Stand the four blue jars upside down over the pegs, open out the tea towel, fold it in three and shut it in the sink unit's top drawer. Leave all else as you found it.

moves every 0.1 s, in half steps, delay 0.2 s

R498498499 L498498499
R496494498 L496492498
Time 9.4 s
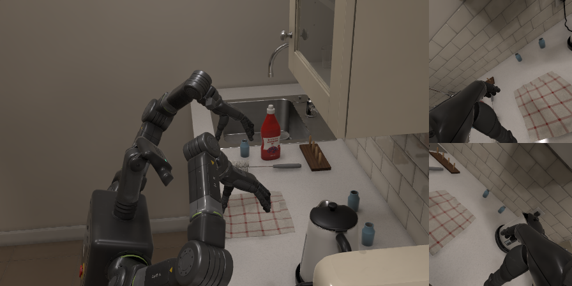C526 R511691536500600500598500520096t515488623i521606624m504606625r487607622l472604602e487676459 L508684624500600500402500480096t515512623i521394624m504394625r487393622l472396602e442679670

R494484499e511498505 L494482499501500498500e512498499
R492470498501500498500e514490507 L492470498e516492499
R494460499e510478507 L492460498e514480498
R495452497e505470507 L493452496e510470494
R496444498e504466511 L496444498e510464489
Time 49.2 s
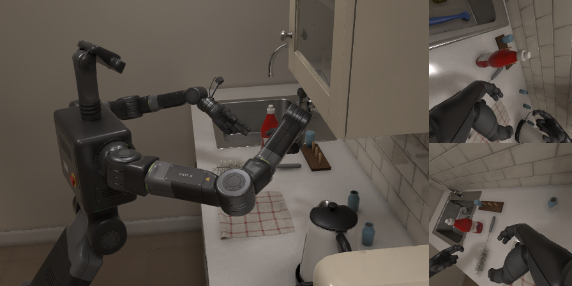C526 R547685624441548565576559526064t515507624i524586626m506586625r490540566l479539560e506674528 L516694674547500412444423469064t515493624i523414626m506414625r490460566l478461559e406695730

R557518480481484470500
R557518480481484470500e511482535
R556518482482484469500e511482532
R557518480482484469500e507486530
R557518480483482471500
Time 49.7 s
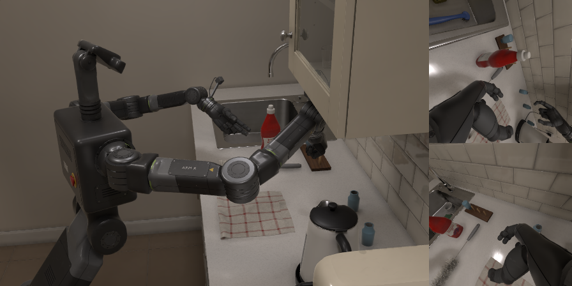C526 R564692617449573546586541530064t515507624i524586626m506586625r490540566l479539560e509671537 L516694674547500412444423469064t515493624i523414626m506414625r490460566l478461559e406695730

R557518480483482471500
R557520480482484469500
R555518481482484469500
R555520481482484469500
R556520479482484469500
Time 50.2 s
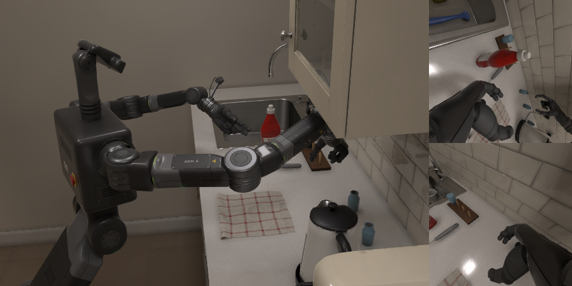C526 R581698611466590526589522540064t515507624i524586626m506586625r490540566l479539560e511668546 L516694674547500412444423469064t515493624i523414626m506414625r490460566l478461559e406695730

R556522479481482470500
R555522481483482471500
R552532482483484471500
R548544482484486474500
R529548488491492482500
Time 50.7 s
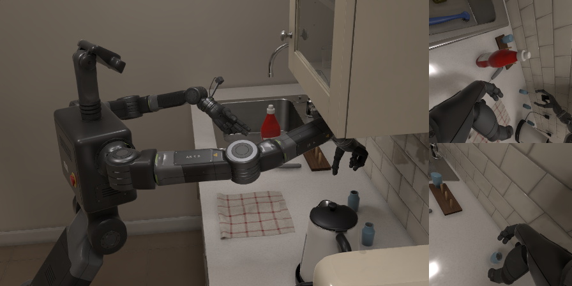C526 R598705604489599507585506552064t515507624i524586626m506586625r490540566l479539560e512668556 L516694674547500412444423469064t515493624i523414626m506414625r490460566l478461559e406695730

R512544495496496491500
R501528498
R497510501501500498500
hold
hold
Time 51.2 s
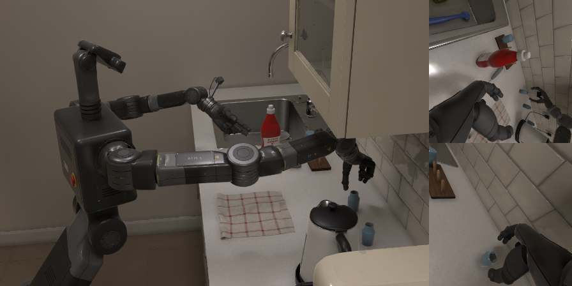C526 R604716602500600500582500557064t515507624i524586626m506586625r490540566l479539560e512672561 L516694674547500412444423469064t515493624i523414626m506414625r490460566l478461559e406695730

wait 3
R496496500
hold
R496496500
R496496500
hold
hold
R498528495t500506500i500495500m500495500
R497558492t500512500i500489500m500489500
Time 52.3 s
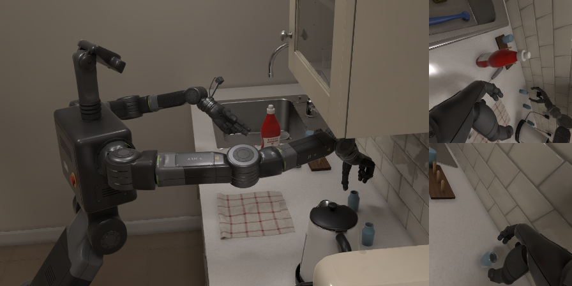C526 R604716602500600500582500557064t515507624i524586626m506586625r490540566l479539560e512673560 L516694674547500412444423469064t515493624i523414626m506414625r490460566l478461559e406695730

R496566494t500512500i500488500m500488500
R497550496t500511500i500488500m500488500
R496526500t500510500i500489500m500489500
R496508500t500508500i500494500m500496500
Rt500500499i499498500
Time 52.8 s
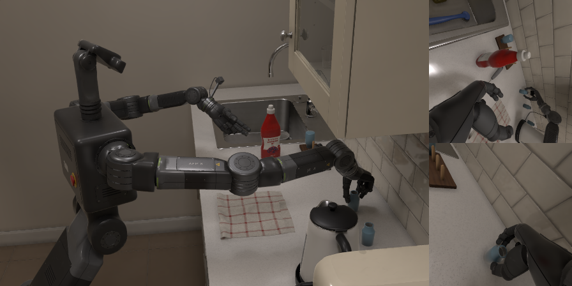C526 R604729601500600500582500557035t515521624i524572626m506571625r490540566l479539560e512679560 L517694674547500412444423469064t515493624i523414626m506414625r490460566l478461559e406695730

Rt501507498i499496498m500497498r500500498l500500498
Rt501513497i499493498m500493498r500500497l501500497
Rt502516496i499492498m500493498
Rt501517496i499492498m500492498r500500497l501501497
Rt501517496i499491498r500500497
Rl501500498
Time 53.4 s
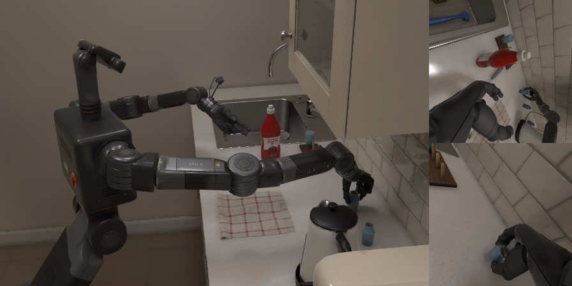C526 R604730601500600500582500557031t515523624i524568625m506569625r490540563l479539557e512680560 L516694674547500412444423469064t515493624i523414626m506414625r490460566l478461559e406695730

Rr500500497l500500498
hold
Rr500501497l500500498
R496492500
R494464504r500501498l500501498
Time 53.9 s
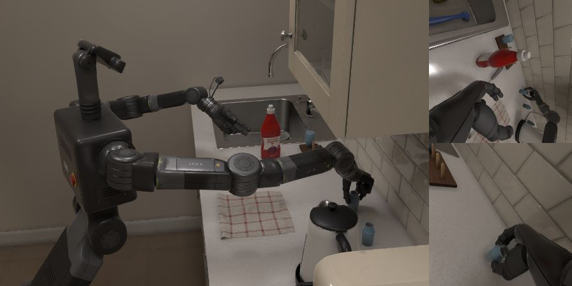C526 R604730601500600500582500557030t515523624i524568625m507569625r490540559l479540554e512680560 L516694674547500412444423469064t515493624i523414626m506414625r490460566l478461559e406695730

R490436506503502504500
R475422514507508513500e503458495
R460424525511512519500t502517496m499491497r500501499l500501499
R452446529514514525500 L497496501
R450470533518516527500
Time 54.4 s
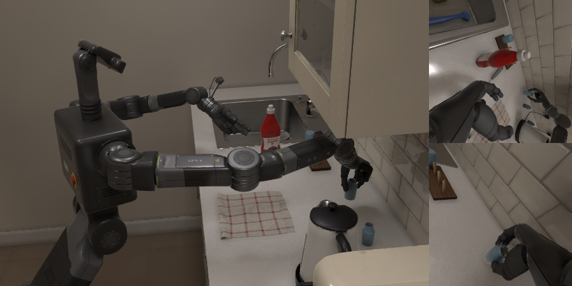C526 R601717604494600504584503554030t515523624i524568625m507569625r490541557l478541552e512675558 L516694674547500412444423469064t515493624i523414626m506414625r490460566l478461559e406695730

R448482536517516529500r500501499
R446484535517516529500
R446484535517516529500
R447484534517516529500
R446484535517516529500
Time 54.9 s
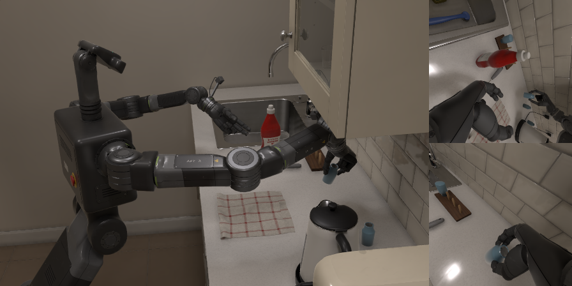C526 R587710614472593521589517542030t515523624i524568625m506569625r490543556l478541551e512672554 L517694674547500412444423469064t515493624i523414626m506414625r490460566l478461559e406695730

R447484534518516527500
R446486535518516527500e499508484
R446486535517516529500e496504482
R447484534517516529500
R444484535517516529500
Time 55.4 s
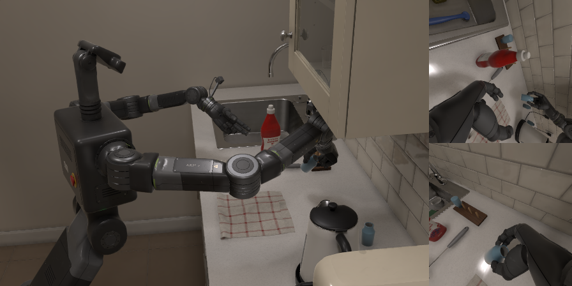C526 R572706624454579541588535532030t515523624i524568625m506569625r490543556l478541551e512675549 L516694674547500412443423469064t515493624i523414626m506414625r490460566l478461559e406695730

R444486535517516529500
R446486535518516527500
R446486535518516527500
R444486535517516529500
R444488535517516529500
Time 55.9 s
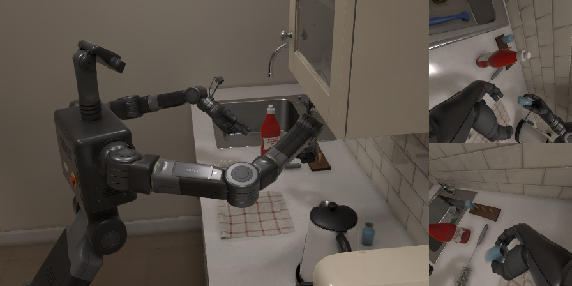C526 R557702634444557560581552526030t515523624i524568625m506569625r490543556l478541551e511678543 L516694674547500412444423469064t515493624i523414626m506414625r490460566l478461559e406695730

R444488535518516527500
R444488535518516527500
R443486536517516529500e494514486
R443486536517516529500e496508489
R443488536518514527500
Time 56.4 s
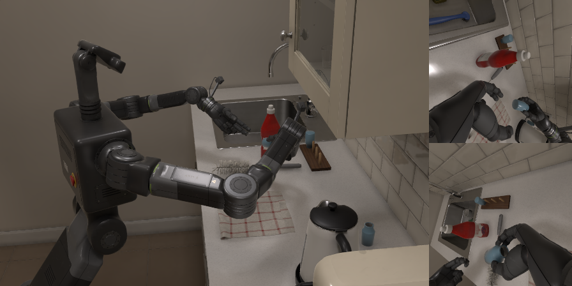C526 R543698645443531576569568524030t515523624i524568625m506569625r490543556l478541551e509684538 L516694674547500412443423469064t515493624i523414626m506414625r490460566l478461559e406695730

R444488535516514526500
R447488534516516526500
R458490526512512520500
R469492516509508513500
R482494509504504509500
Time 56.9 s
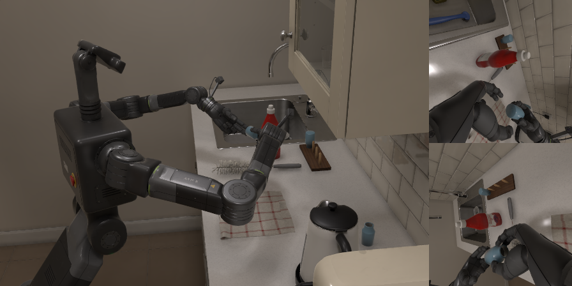C526 R529694655450505587554580526030t515523624i524568625m506569625r490543556l478541551e507687535 L516694674547500412443423470064t515493624i523414626m506414625r490460566l478461559e406695730

R491498504503502504500
R497498501
hold
hold
hold
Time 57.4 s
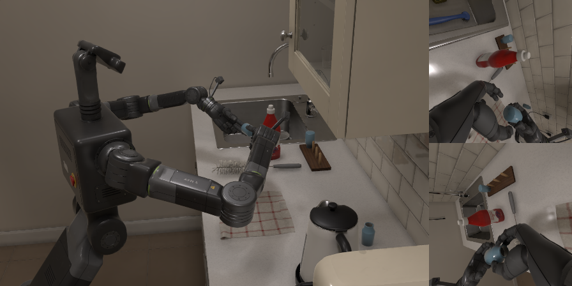C526 R526694657453500588551582527030t515523624i524568625m506569625r490543556l478541551e507688535 L516694674547500412444423469064t515493624i523414626m506414625r490460566l478461559e406695730

hold
hold
R498498499t501517496
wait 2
L509498478t500494500i500504500m500506500
L520498456t500488500i500510500m500511500
R499498497 L524496452500502500500t500488500i500511500m500512500
L520496461t500489500i500511500m500512500
L509498478t500490500i500512500m500511500
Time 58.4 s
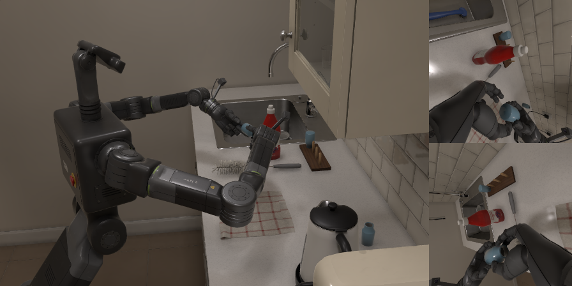C526 R526694657453500588551582527030t515523624i524568625m506569625r490543556l478541551e507688535 L519694669547500412443423470049t515485624i523420626m506422625r490460566l478461559e409695729

Lt500491500i500506500m500505500
Lt500501500i500503500m500501500
Lt500495499i500503499m500503499r500499499
Lt501488497i499506498m500507497r500500497l501500497
Lt501482496i499508498m500509497
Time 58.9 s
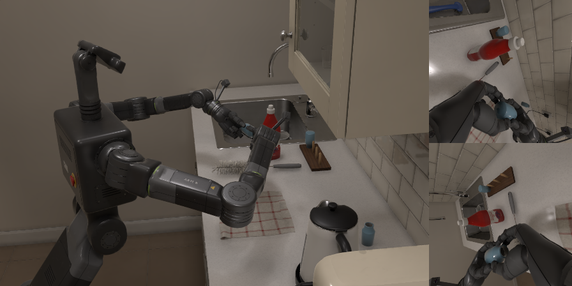C526 R526694656453500588551582527030t515523624i524568625m506569625r490543556l478541551e507688535 L521694665547500412443423470034t515479625i524430626m506430626r490460566l478461559e414695727

Lm500508497r500500497
Lt501482495i499509498m500510497r500500497l501500498
Lr500500497l501499498
Lr500500497l500500498
Lt501485497i499508499m500508498r500500497l500500498
Lt501488498i500506499m500507498l500500498
Lr500499497l500499498
B500502495
Ll500499499 B500506486
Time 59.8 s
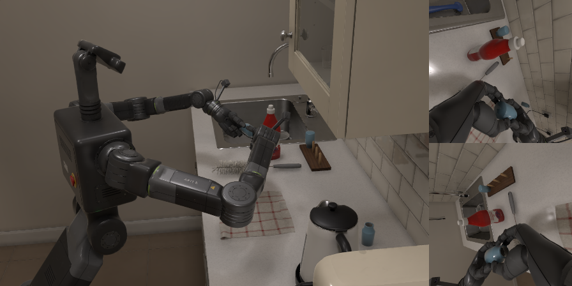C526 R526694656453500588551582527030t514523624i524568625m506569625r490543556l478541551e507688535 L522694665547500412443423470031t515478624i524432626m506432626r490460559l479460553e414695727

B500511474
Lt501487497r500499499l500499499 B500516464
B500520454
B500523446
Lr499498499 B501526438
